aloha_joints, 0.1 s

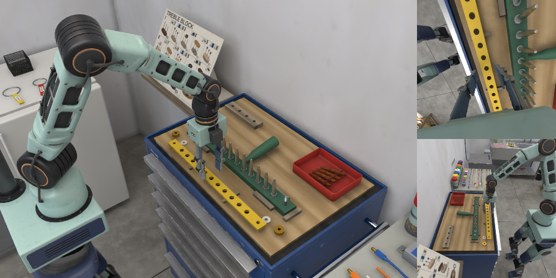R joints 54 26 45 117 -25 47 -84, 435 -114 73, 0 0 -100, 100 0 0, 50. Torso joints 439. Base. Camera -55 -866 905, 43 65 -63, 81 -58 -6
[0.938, 0.448, 0.793, 2.036, -0.435, 0.826, -1.469, 0.36, 0.439, 0.000, 0.000, 0.000]

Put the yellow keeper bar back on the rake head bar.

[0.934, 0.455, 0.788, 2.038, -0.441, 0.818, -1.464, 0.36, 0.438, 0.000, 0.000, 0.000]
